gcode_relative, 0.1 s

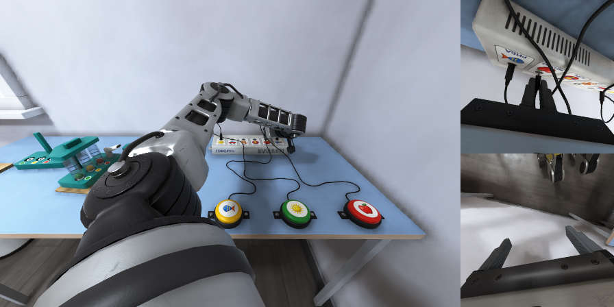R 341 -317 263, 0 0 -100, 0 100 0, 110. L 520 588 74, 15 81 -57, -98 17 -1, 11. Base. Head 64 33. Camera 79 80 392, 37 75 -54, 90 -44 0

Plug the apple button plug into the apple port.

T2 G91 G1 X0.0 Y0.0 Z-3.3 A0.0 B0.0 C0.0 S0.0
